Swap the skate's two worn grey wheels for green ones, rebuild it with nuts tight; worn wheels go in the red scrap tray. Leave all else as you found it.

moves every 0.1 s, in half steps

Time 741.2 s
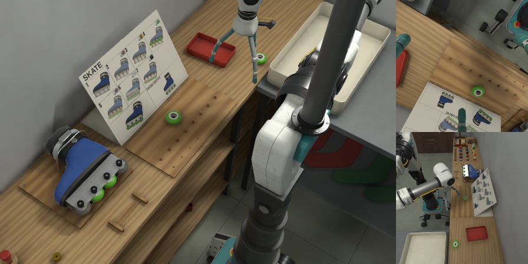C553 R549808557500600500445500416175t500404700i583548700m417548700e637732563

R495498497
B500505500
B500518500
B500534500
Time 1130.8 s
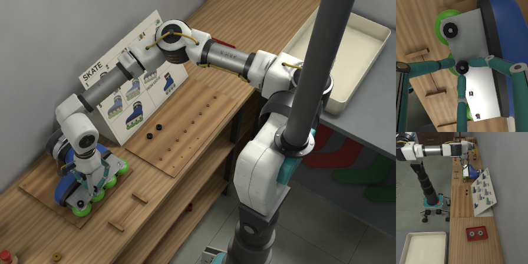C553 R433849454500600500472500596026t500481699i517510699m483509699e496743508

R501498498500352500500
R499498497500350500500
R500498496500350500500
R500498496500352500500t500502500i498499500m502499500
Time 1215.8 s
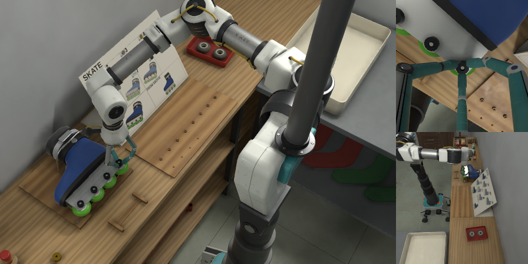C553 R451849479500600500551500586016t500486699i513507699m488507699e513738530

R501498498502650501500e500494500
R501498498500648500500
R501498498500648500500e498488496
R501496498500648500500
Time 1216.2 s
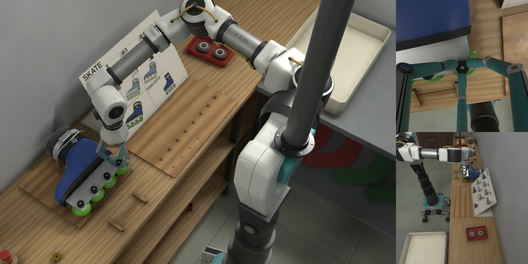C553 R450849479500600500599500514016t500486699i513507699m488507699e512737530

R501498498502650501500
R503498499502650501500
R503496499500650500500e498490499
R503498499500648500500
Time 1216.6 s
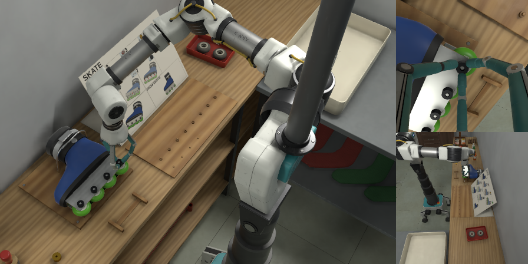C553 R450849480500600500573500432016t500486699i513507699m488507699e512735529

R504498498500648500500
R502496497500648500500
R502498497500648500500t500508498i488494496m510495496
R502498497500648500500t500503499i496498499m504498499e493484491
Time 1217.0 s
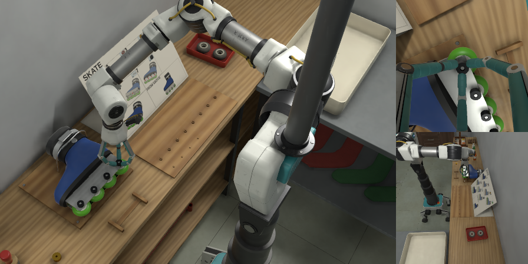C553 R450849480500600500493500400016t500486699i513507699m488507699e511733528

R502498497500632500500t500499500i501500500m499500500
R502498497500550500500t500499500i501500500m499500500
R502498497501456498500t500498500i501501500m499501500
R502498497501384498500t500498500i502502500m498501500
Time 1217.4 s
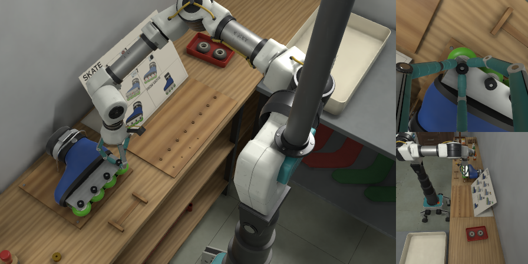C553 R451849480500600500454500411020t500484699i515507700m486508700e511731527

R499498497500358500500t500497500
R499498497500352500500t500499500
R501498498500352500500t500499500m498501500
R502498497500352500500
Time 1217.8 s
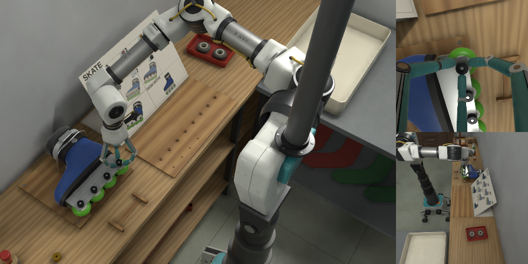C553 R451849480500600500538500407025t500481699i517509700m484509700e512734529

R502498497500352500500t500499500i501501500e502508504
R499496497500352500500
R499496497501352498500
R499498497501352498500
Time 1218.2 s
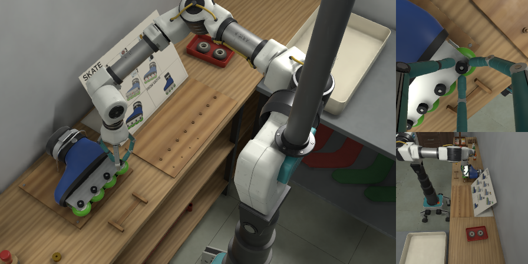C553 R451849480500600500596500471027t500480699i517510700m483510700e512735529

R501500498500352500500
R501500498500352500500
R502498497500350500500
R500498496500350500500e502504501
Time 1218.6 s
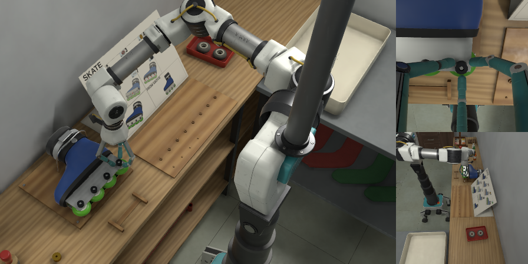C553 R451849480500600501583499556027t500480699i518510700m483510700e513738530

R499498497500350500500
R499498497500352500500
R502498497500352500500
R502498497498352499500
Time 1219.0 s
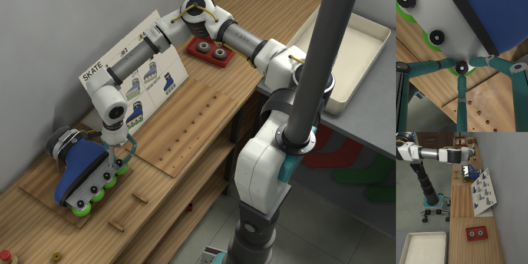C553 R451849480500600500508500600027t500480699i518510700m483510700e513738530

R501498498501352498500
R501498498501352498500
R499496497500352500500
R499498497498352499500e504506505
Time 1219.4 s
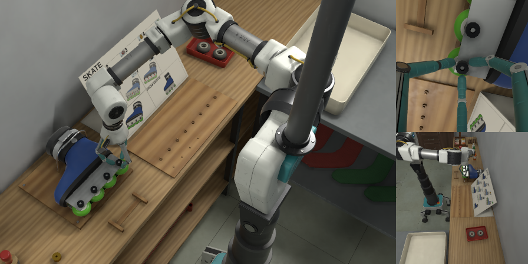C553 R451849480500600501427500569027t500480699i518510700m483510700e513740531

R501498498500352500500t500502500i497499500m503498500
R501498498500352500500t500504500i495498500m505497500
R499496497500360500500t500504500i495497500m505497500
R501498498501400498500t500504500i496497500m505497499
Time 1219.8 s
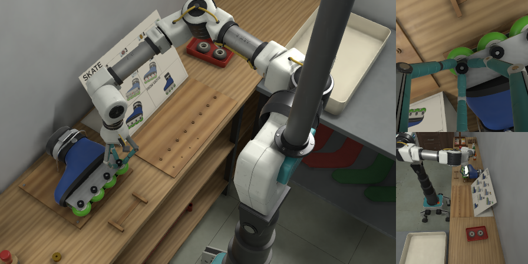C553 R450849480500600500401500488020t500484699i514509700m486508700e514741531

Rt500500501i499499499m502499499
Rt500504498i494496497m508497497
R500498496500496500500t500508497i488493495m512494496
Rt500510496i485491494m515492494
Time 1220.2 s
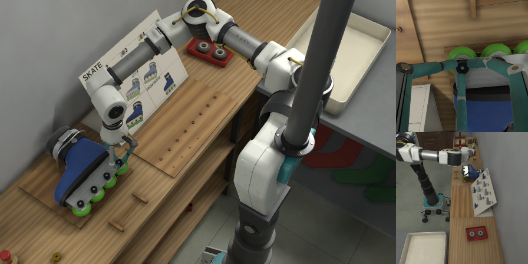C553 R451849480500600501406501466017t500486699i513508699m487506699e514741531

Rm515492494
R502498497500510500500t500505498i490494496m511496496
R502498497500550500500i490494497e500496500
R502498497500598500500
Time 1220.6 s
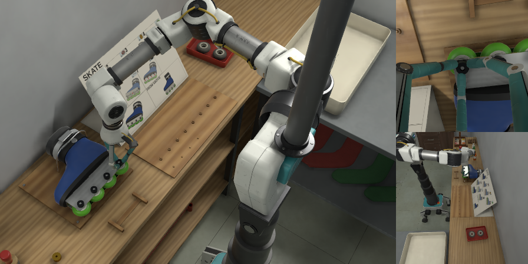C553 R451849480500600500404500473016t500486698i513508699m488506699e514741531

R500498496502632501500t500506498i489494496m511495496
R500498496502644501500
R500498496502648501500i488494496m512494496e500496500
R500498496500648500500t500508498i486493495m513493495
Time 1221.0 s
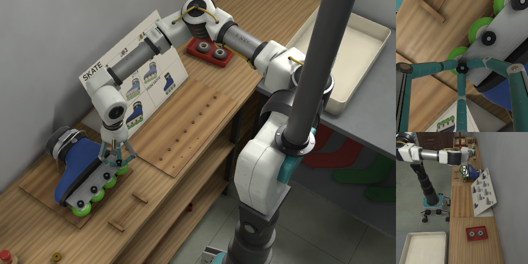C553 R451849480500600501415500552016t500485698i513508699m488506699e513740531

R499498497500648500500t500509497i485492494m515493494
R499498497500648500500e500494500
R499498497502650501500
R499498497502650501500
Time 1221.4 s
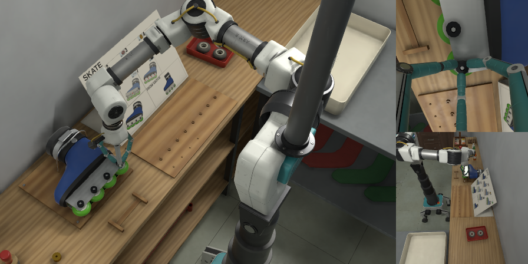C553 R451849480501600500487500599016t500486698i513507699m488506699e513739530

R499498497502650501500
R501498498502648501500e502490501
R501498498502648501500
R501498498502648501500
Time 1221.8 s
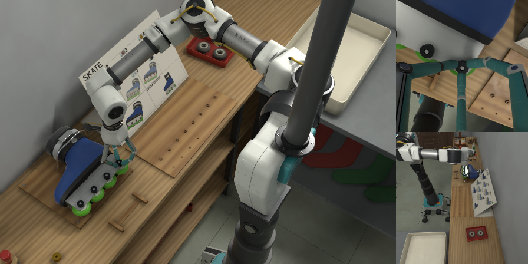C553 R451849479501600500569499572016t500485698i513507699m488506699e512738530

R501498498502648501500
R501498498502650501500
R501498498500650500500e500494500
R501498498500650500500
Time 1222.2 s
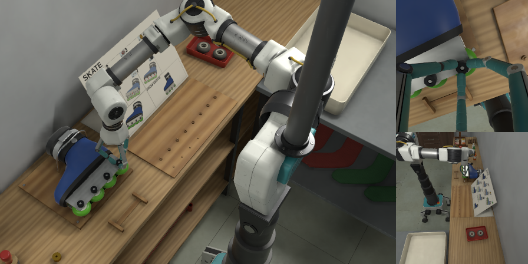C553 R450849479500600500600500491016t500485698i513507699m488506699e512737529

R503498499500648500500
R503498499502648501500
R503498499502648501500e495488497
R503498499502648501500
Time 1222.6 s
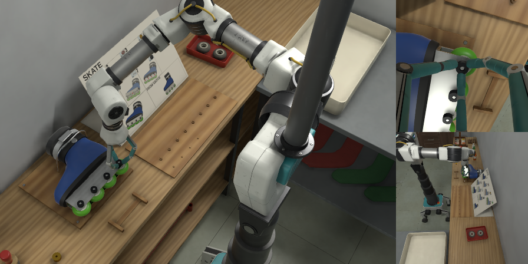C553 R450849480500600500556500417016t500485698i513507699m488506699e512735529

R504498498500648500500
R504500498500648500500t500506498i489495496m512495496
R502500497500648500500t500502500i496498499m504498499
R502500497500632500500t500499500i501500500m499500500e493486491
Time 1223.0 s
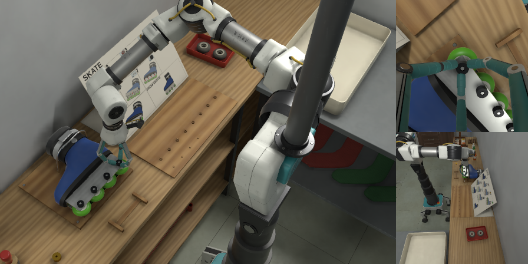C553 R450849480500600500471500404017t500485698i513508699m487506699e511733528

R502498497500550500500t500498500i501500500m499500500
R502498497500456500500t500498500i502501500m499501500
R502498497500384500500t500498500m499501500
R501498498501358498500
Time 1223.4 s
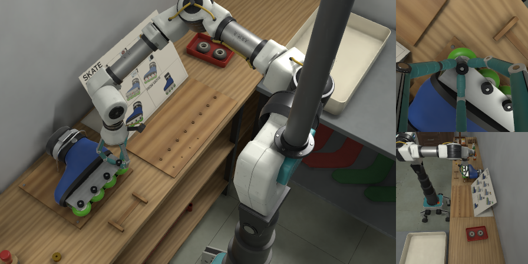C553 R451849480500600500472500404022t500483699i515509699m484507700e511732528

R499498497501352498500t500501500m500501499
R499498497500352500500t500501500
R500498496500352500500e502512504
R502500497500352500500t500499500i501501500m498501500
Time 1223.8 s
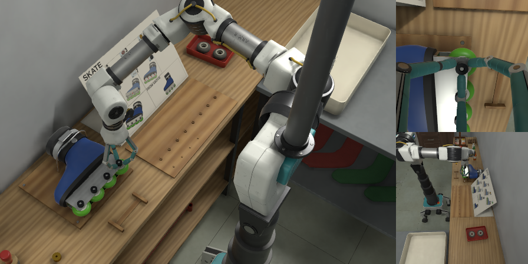C553 R451849480500600500557500418022t500483699i515509699m484508699e512735529

R499498497500352500500
R499498497500352500500t500498500i501501500
R501498498500352500500
R501498498500352500500t500499501m500501501e504510505
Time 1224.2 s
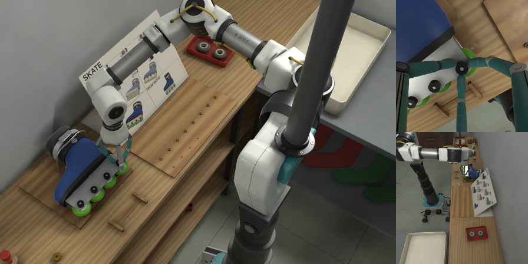C553 R451849480500600500600500493026t500481699i517510699m483509699e512737530

R502498497500352500500
R500498496500350500500
R500496496500350500500e500506500
R501498498501352498500
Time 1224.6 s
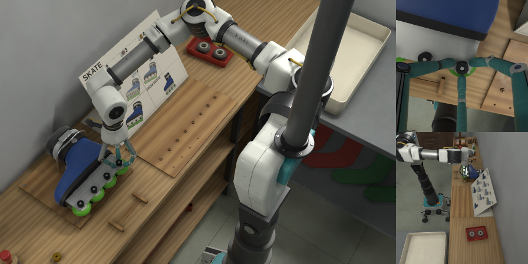C553 R451849480500600500568500573026t500481700i517510699m483510700e513739530

R501498498500352500500t500499500
R501500498500352500500
R501498498500352500500
R499498497500352500500
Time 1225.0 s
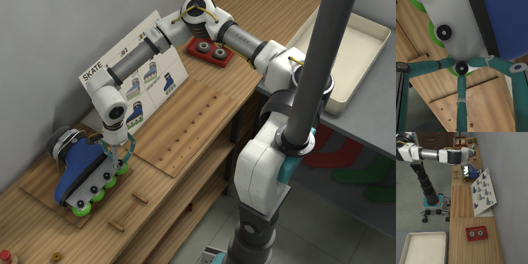C553 R451849480500600500486500599027t500480700i517510699m483510700e513740531

R500498496500352500500e500504500
R499498497500350500500
R501496498501350498500
R501498498501352498500t500503500i498499500m503498500
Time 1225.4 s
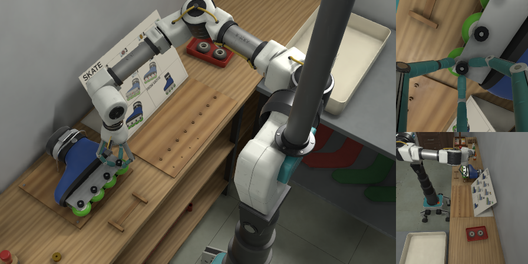C553 R451849480500600500414500551027t500480700i517510699m483510700e513740531

R501498498501352498500t500505500i496497500m505497500
R501498498500360500500t500505500m505497500
R502498497498400499500t500505500i496497500m505497500
Rt500502499i499499499m502499499
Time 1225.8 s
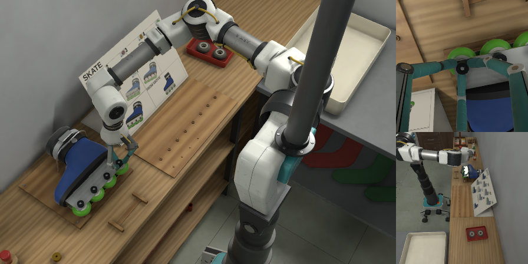C553 R451849480500600500404500472019t500485700i514508700m486507700e514741531

R500498496500484500500t500505498i493496498m508497497
Rt500508497i489494496m513495495
R500498496
R500498496500508500500t500507498
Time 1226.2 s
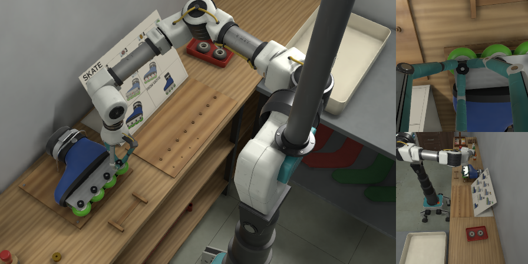C553 R451849480500600500406500465016t500486699i513508699m487506700e514742531

R500498496500546500500m512496496e498494499
R500500496500590500500
R500500496500622500500m513495496
R499500497500632500500t500508497i488494495m514494495
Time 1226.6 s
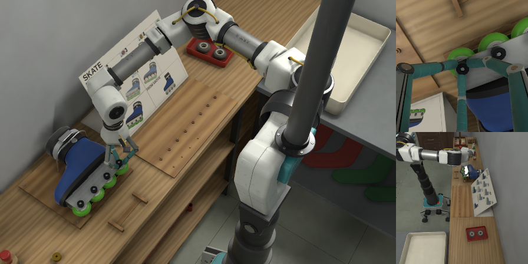C553 R451849480500600500400500507016t500486699i513507699m488507700e514741531

R499500497502636501500t500509497i486494495m515493494
R499500497502636501500t500510497i485495495e500496500
R499498497502636501500m514492495
R499498497500636500500
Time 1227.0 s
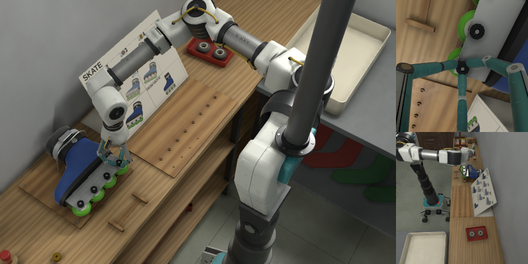C553 R451850480500600501436500577016t500486699i514506699m488507699e513740530

R499498497500636500500e500496500
R501498498500636500500
R501498498502636501500
R501500498502632501500i484496495
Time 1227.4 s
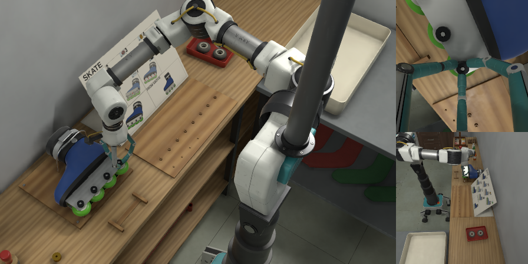C553 R451850479501600500513500599016t500486699i514507699m488507699e513739530

R501498498502614501500
R500498500500590500500e500496500
R500498500500574500500
R501498498500566500500
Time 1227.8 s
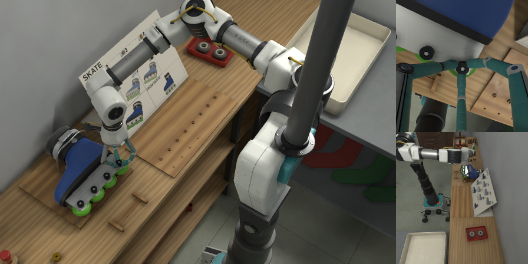C553 R450850479501600500567500574016t500486699i513508699m487506699e513739530

R503498499502566501500
R503498499502566501500
R503498499500566500500
R503498499500564500500
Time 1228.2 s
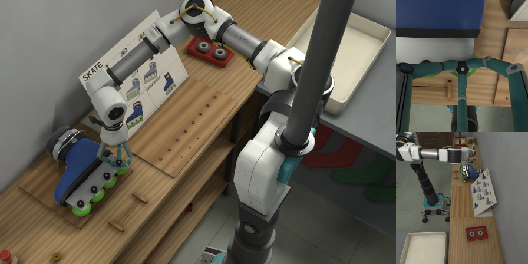C553 R450850479500600500590500543016t500486699i514506699m488508700e513738530

R503498499500564500500i483498495m514490494
R504498498500562500500e498496499
R502498497500552500500t500509497i483501495m513488494
R502498497500538500500
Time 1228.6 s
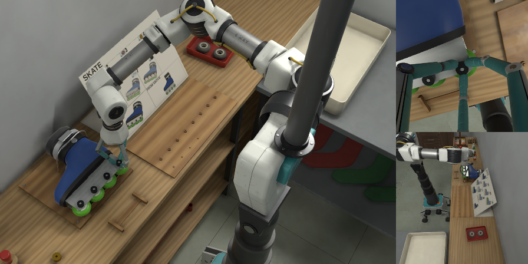C553 R450850480500600500600500507016t500486699i514504699m489510700e512737530

R502498497500526500500i482504495m512486494
R501498498500498500500m511485494
hold
Rm511484494
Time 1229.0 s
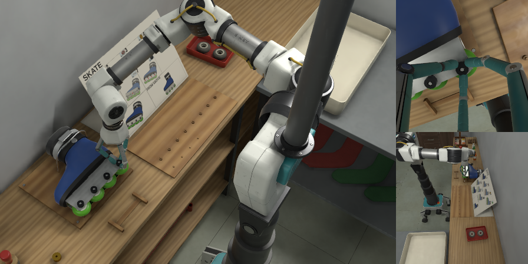C553 R450850480500600500600500502016t500486699i513504699m488509700e513737530

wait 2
R502496497t500507498i489499496m510488495
R502494497t500503499i495501499m504495498
Rt500499500i500501500m499500500
Rt500499500i501502500m499501500
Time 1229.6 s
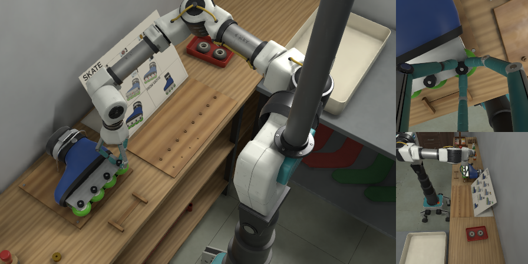C553 R450849480500600500600500503018t500485699i514504699m487510700e513737530

Rt500499500i501502500m498501500
Rt500498500i501502500m498501500
Rt500495500i504503500m495502500
Ri503503500m496501500
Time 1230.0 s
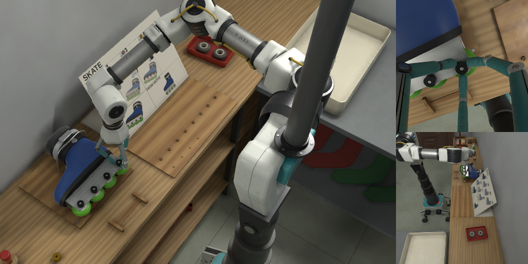C553 R451849480500600500600500503024t500482699i516507699m484511700e513737530

R499498497i502503500
Ri501502500
Ri500502500m500499499
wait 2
R500498496500502500500m499500500
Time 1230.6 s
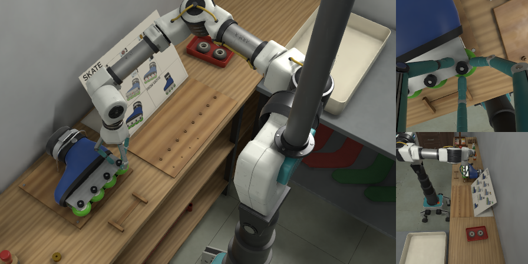C553 R450849480500600500600500503029t500479699i518511699m482511699e513737530

R500500496500504500500t500502500i498499500m501499500
Rt500504500i496498500m503498500
R502500497t500504500i496498500
R502498497t500504500i496498500m503498500
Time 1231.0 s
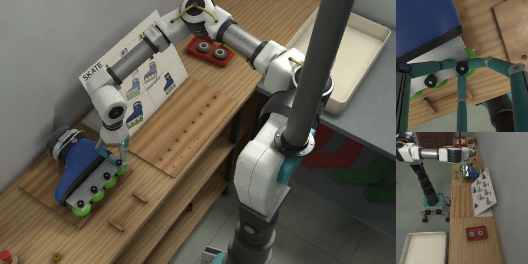C553 R450849479500600500600500501022t500483699i515509699m485509699e512737530

Rt500504500i496498500m503498500
Rt500504500i496497500m503498500
Rt500499500i501500500m503498501
Rt500504499i495497498m503498499
Rt500510497i487492495m511494496
Rt500513496i484491494m513492494
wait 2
